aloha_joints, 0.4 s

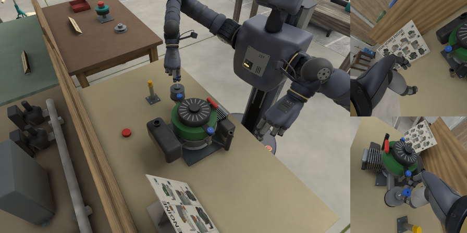R joints 140 64 -128 121 113 -50 -3, 448 -198 982, 1 0 -100, 61 79 0, 19, tips 15 29 124, 24 62 125, 5 64 125, -10 42 56, -22 42 51. L joints 110 71 -73 119 86 -93 47, 461 299 1072, 0 0 -100, -100 1 0, 63, tips 15 -8 124, 24 -85 125, 6 -85 125, -10 -40 66, -21 -39 60. Torso joints 570. Base. Camera 932 450 1639, -37 -53 -76, -78 62 -4
[1.925, 1.234, -1.281, 2.075, 1.503, -1.625, 0.818, 0.65, 0.015, -0.008, 0.124, 0.024, -0.085, 0.125, 0.006, -0.085, 0.125, -0.010, -0.040, 0.066, -0.021, -0.039, 0.060, 2.452, 1.116, -2.240, 2.120, 1.976, -0.872, -0.057, 0.20, 0.015, 0.029, 0.124, 0.024, 0.062, 0.125, 0.005, 0.064, 0.125, -0.010, 0.042, 0.056, -0.022, 0.042, 0.051, 0.570, 0.000, 0.000, 0.000]

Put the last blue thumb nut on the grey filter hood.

[1.925, 1.233, -1.281, 2.075, 1.503, -1.626, 0.818, 0.65, 0.015, -0.008, 0.124, 0.024, -0.086, 0.125, 0.006, -0.086, 0.125, -0.010, -0.040, 0.066, -0.021, -0.039, 0.059, 2.387, 1.133, -2.224, 2.137, 1.923, -0.847, -0.052, 0.04, 0.017, 0.045, 0.120, 0.023, 0.054, 0.123, 0.006, 0.057, 0.123, -0.010, 0.042, 0.056, -0.021, 0.042, 0.051, 0.570, 0.000, 0.000, 0.000]
